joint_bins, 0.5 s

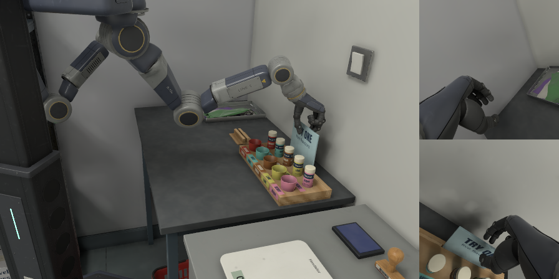R joints 43 42 35 79 -12 -76 -18, 336 -698 1018, 2 -4 -100, 48 -88 5, 28, tips 15 25 124, 24 69 126, 6 68 125, -10 40 66, -21 39 59. L joints -37 30 5 98 -23 -68 31, 567 -43 1111, 41 -21 -89, -91 -3 -41, 28, tips 15 -25 125, 21 -68 126, 4 -68 125, -12 -69 121, -27 -71 109. Torso joints 695. Base. Camera -696 -636 1451, 87 22 -44, 26 -97 3

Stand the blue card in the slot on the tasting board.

129 134 126 132 126 119 128 75 128 128 128 128 128 128 128 128 128 128 128 128 128 128 128 128 128 128 128 128 128 128 75 128 128 128 128 128 128 128 128 128 128 128 128 128 128 128 128 128 128 128
